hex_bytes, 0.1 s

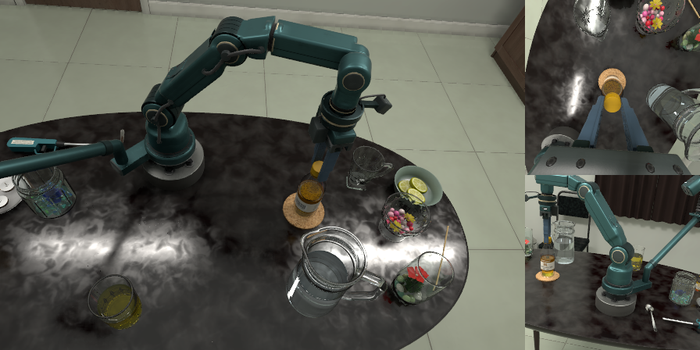R 167 550 416, 1 100 -1, 24 -1 -97, 29. Camera 724, 8 81 58, 100 -9 0

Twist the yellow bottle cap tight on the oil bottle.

8008067D37FF7FF8087E7
